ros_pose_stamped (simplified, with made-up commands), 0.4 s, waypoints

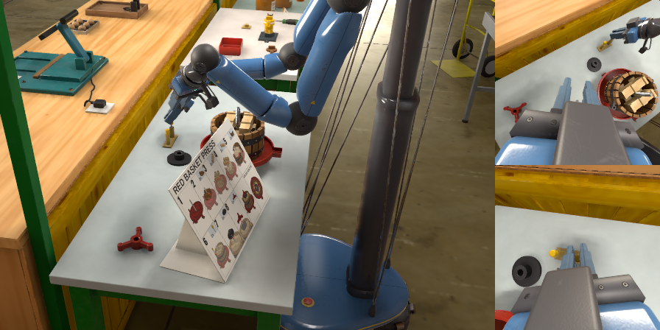R 666 -124 843, 57 20 -79, 33 -94 0, 13. L 534 209 1076, 46 -39 -80, -65 -76 0, 26. Base. Camera 137 1609 1761, 11 -84 -53, -99 -15 3
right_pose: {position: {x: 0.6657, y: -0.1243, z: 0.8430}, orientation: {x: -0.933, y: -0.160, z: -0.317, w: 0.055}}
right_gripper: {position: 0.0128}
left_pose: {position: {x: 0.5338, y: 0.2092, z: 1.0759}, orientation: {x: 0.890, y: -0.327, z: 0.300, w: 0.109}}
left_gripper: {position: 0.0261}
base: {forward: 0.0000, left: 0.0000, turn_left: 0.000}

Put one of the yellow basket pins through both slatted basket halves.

right_pose: {position: {x: 0.6487, y: -0.1067, z: 0.8966}, orientation: {x: -0.928, y: -0.190, z: -0.315, w: 0.065}}
right_gripper: {position: 0.0004}
left_pose: {position: {x: 0.5335, y: 0.2094, z: 1.0762}, orientation: {x: 0.890, y: -0.327, z: 0.300, w: 0.109}}
base: {forward: -0.0001, left: -0.0001, turn_left: 0.000}
